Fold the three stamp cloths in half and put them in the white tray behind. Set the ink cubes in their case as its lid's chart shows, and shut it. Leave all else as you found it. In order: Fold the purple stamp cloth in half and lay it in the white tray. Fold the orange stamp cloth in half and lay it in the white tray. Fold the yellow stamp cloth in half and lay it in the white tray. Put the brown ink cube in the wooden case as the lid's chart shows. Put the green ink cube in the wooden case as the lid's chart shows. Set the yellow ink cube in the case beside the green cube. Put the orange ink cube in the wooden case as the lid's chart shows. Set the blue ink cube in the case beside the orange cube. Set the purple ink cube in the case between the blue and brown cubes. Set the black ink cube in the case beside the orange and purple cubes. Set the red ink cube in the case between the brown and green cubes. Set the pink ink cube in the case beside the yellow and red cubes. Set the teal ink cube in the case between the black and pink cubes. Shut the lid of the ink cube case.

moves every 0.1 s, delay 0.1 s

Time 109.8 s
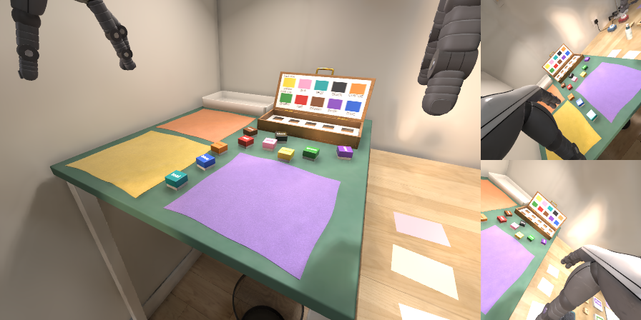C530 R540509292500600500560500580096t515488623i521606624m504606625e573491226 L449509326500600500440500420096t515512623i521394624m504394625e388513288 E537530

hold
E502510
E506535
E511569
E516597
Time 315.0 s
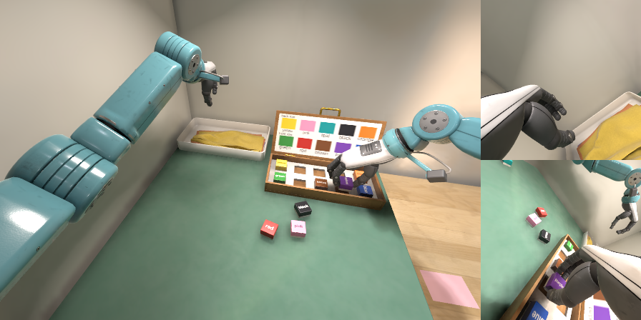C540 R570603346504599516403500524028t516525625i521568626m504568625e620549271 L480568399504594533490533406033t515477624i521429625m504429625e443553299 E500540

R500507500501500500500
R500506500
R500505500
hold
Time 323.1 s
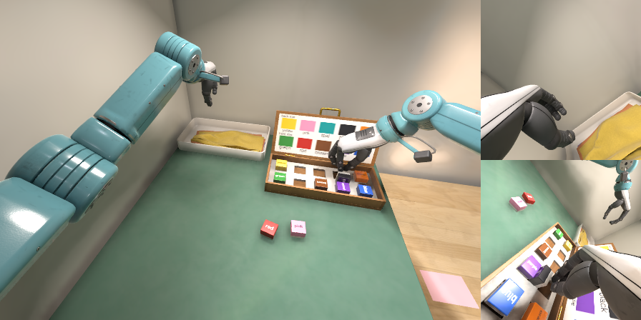C540 R573602360504599516403499526000t515539625i521551626m504556625e610550281 L480568399504594533490533406033t515477624i521429625m504429625e443553299 E500540

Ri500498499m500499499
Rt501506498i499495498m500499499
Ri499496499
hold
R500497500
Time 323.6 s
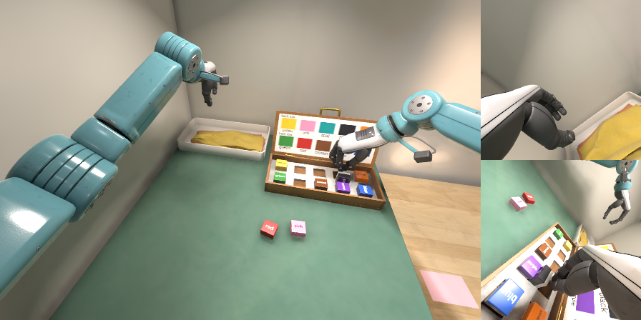C540 R573602360504599516403499526000t515542625i521552626m504553625e610550281 L480568399504594533490533406033t515477624i521429625m504429625e443553299 E500540

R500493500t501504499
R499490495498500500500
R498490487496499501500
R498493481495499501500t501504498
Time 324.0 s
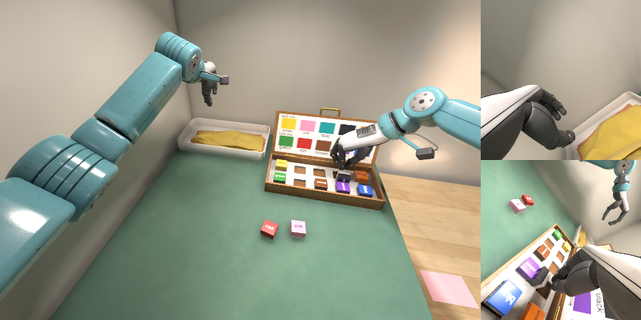C540 R573600359504599515403500526000t515542625i521551626m504553624e611549280 L480568399504594533490533406033t515477624i521429625m504429625e443553299 E500540

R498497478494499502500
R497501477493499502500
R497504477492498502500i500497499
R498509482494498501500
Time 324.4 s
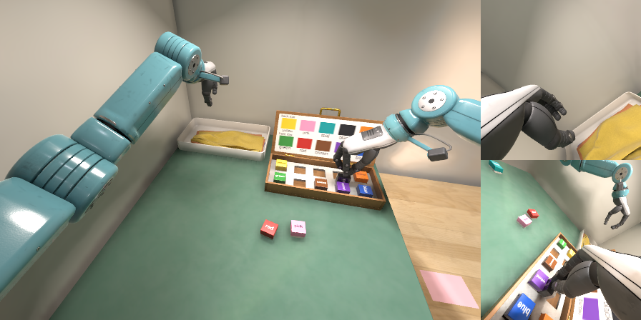C540 R572598352501600508403500525000t514542624i521551626m504553624e615548277 L480568399504594533490533406033t515477624i521429625m504429625e443553299 E500540

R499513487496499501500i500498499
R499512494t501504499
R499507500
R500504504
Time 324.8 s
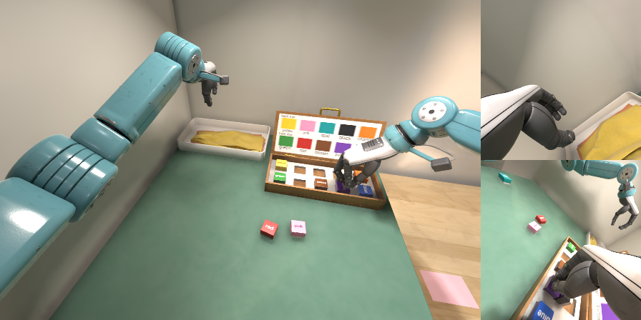C540 R571603344500600500403500523000t514541624i521549625m504553624e617550275 L480568399504594533490533406033t515477624i521429625m504429625e443553299 E500540

R501501506t501505498
R502498507
R502496506
R501496506t501504499i501501500
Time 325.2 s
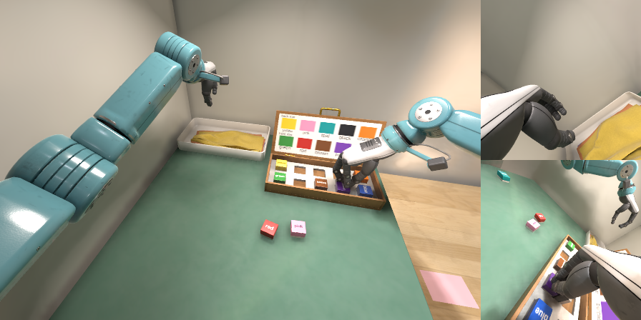C540 R571603346500600500403500523000t514540624i521549625m504553624e615551276 L480568399504594533490533406033t515477624i521429625m504429625e443553299 E500540

R501497506
R502497507
R502498507t501504498e495495505
R501498507
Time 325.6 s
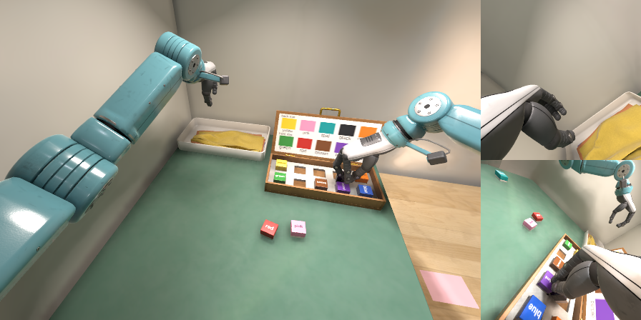C540 R572602349500600500403500523000t514540624i522549625m504553624e613550278 L480568399504594533490533406033t515477624i521429625m504429625e443553299 E500540

R501498506
R502500505
R502499505
R501496504
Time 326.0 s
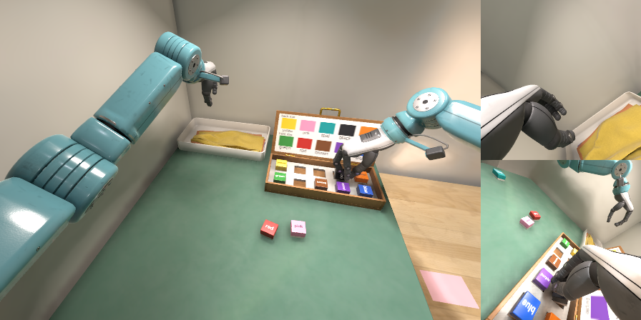C540 R573601352500600500403500523000t514540624i522548625m504553624e611549280 L480568399504594533490533406033t515477624i521429625m504429625e443553299 E500540

R500492502
R500490500
R500489500
R500493500i500502500
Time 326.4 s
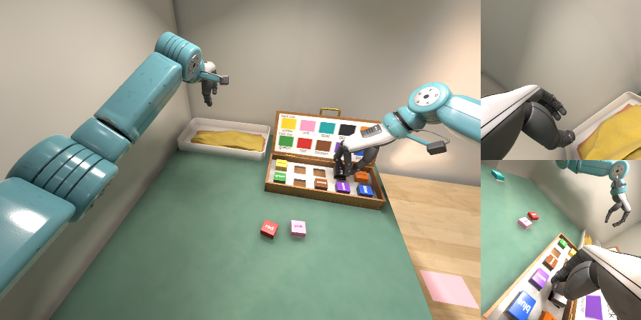C540 R573599353500600500403500523000t514540624i522548625m504553624e610548281 L480568399504594533490533406033t515477624i521429625m504429625e443553299 E500540

hold
hold
hold
Rt500504499
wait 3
R500501501502500499500
R500502502505500499500t501498500i501510502m500504501
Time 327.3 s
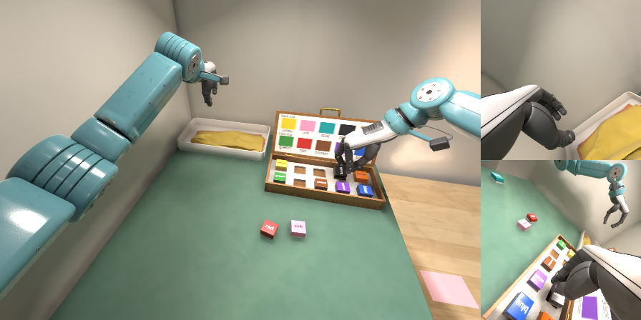C540 R573597353500600500403500523000t513540624i522549625m504553624e610547281 L480568399504594533490533406033t515477624i521429625m504429625e443553299 E500540

R500503503507500498500t501487501i502517503m500513502
R500503503508500498500t500479500i501524501m500515500
R500504503508500498500t500481500i500522499m500513499
R499504504509500498500i499513499m500510500
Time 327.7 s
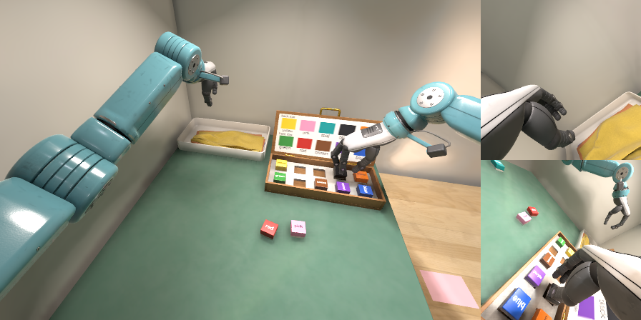C540 R573598354503599511403500523026t514525624i523566628m504566625e613548279 L480568399504594533490533406033t515477624i521429625m504429625e443553299 E500540

R499504504509500498500t501496500i499506499
R500504504509500498500
R500505504509500498500i500500499
R500505504509500498500t500501500
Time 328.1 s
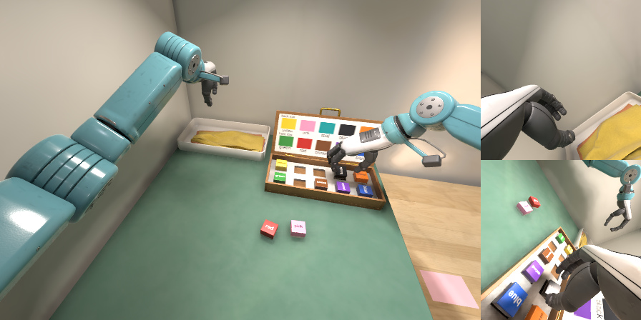C540 R573600356506597524403500523041t514518624i522575626m504573626e616549276 L480568399504594533490533406033t515477624i521429625m504429625e443553299 E500540

R499504504509500498500
R499503503508500499500t501501500i499499499
R500503502507500499500
R500503502506499499500
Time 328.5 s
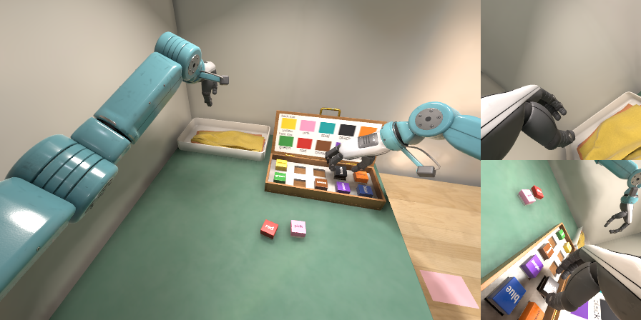C540 R573601358508594534403500523040t515519624i522574626m504573626e618550273 L480568399504594533490533406033t515477624i521429625m504429625e443553299 E500540

R500504502504499499500
R500506502
R500507502
R501508502e498499503
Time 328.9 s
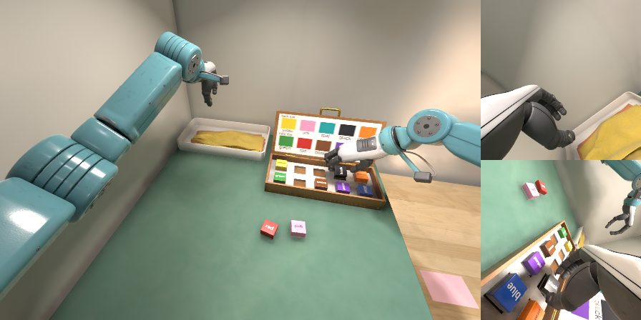C540 R573603359509591540402500522039t515519624i521574625m504573626e619551272 L480568399504594533490533406033t515477624i521429625m504429625e443553299 E500540

R501508503e498499502
R500507503
R500507502
R500506501
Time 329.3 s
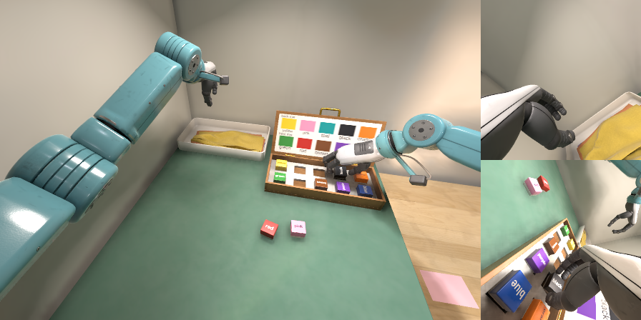C540 R573606360509591540402500522039t515519624i521574625m504573626e618552273 L480568399504594533490533406033t515477624i521429625m504429625e443553299 E500540

hold
hold
Rt500502500i500499500m500497499
Rt500505500i500496500m500494499
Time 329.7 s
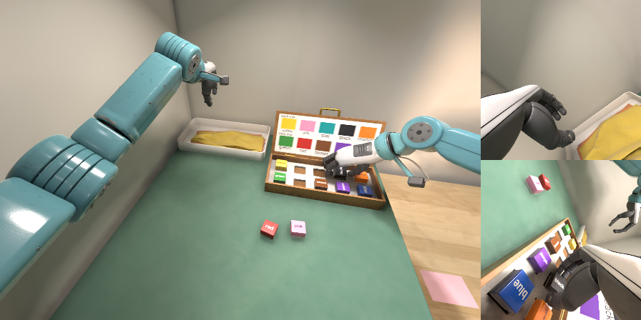C540 R573608361509591540402500522039t515519624i521573625m504573626e617553273 L480568399504594533490533406033t515477624i521429625m504429625e443553299 E500540

Rm500495500
Rt500504500m500496500
Rt500504500i501497500m500496500
Rt500499500i501497500m501500500
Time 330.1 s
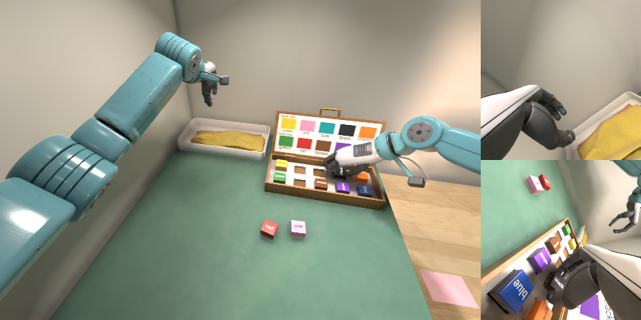C540 R573608361509591540402500522031t515523624i521570625m504568625e617553273 L480568399504594533490533406033t515477624i521429625m504429625e443553299 E500540

Ri500497500m500501500
Ri500496501
Ri500496500
Rt500503500i500500499m500499500
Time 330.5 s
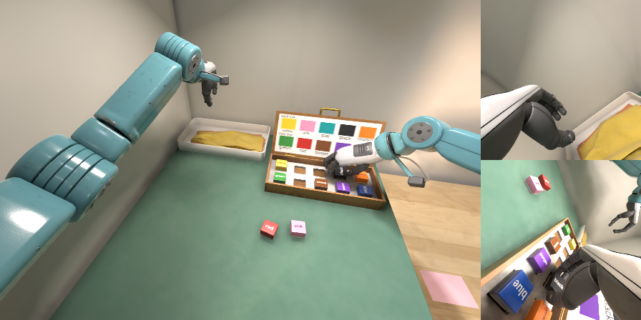C540 R573607361509591540402500522031t515522624i521567626m504569625e617553273 L480568399504594533490533406033t515477624i521429625m504429625e443553299 E500540

Rt500507499i500498499m500498499
Rt500508499m500497499
Rt500505500
hold
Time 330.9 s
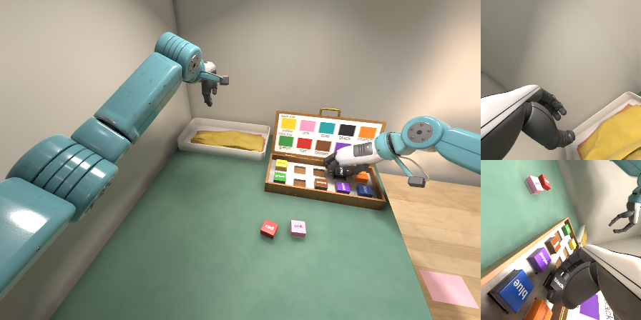C540 R573607361509591540402500522029t515524624i521568625m504568625e617553273 L480568399504594533490533406033t515477624i521429625m504429625e443553299 E500540

Rt500504499
Rt501505499
Rt501507498i500495499m500497499
hold
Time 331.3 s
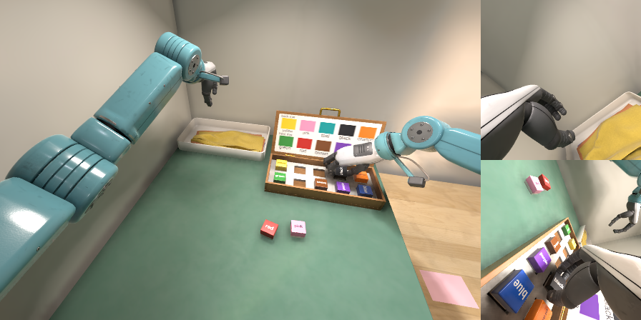C540 R573607361509591540402500522029t515524625i521567625m504568625e617553273 L480568399504594533490533406033t515477624i521429625m504429625e443553299 E500540

R500499501497500501500t500506499m500497500
R500498501494500502500t500505499i500496499
R500497501493500502500
R499497500492500502500
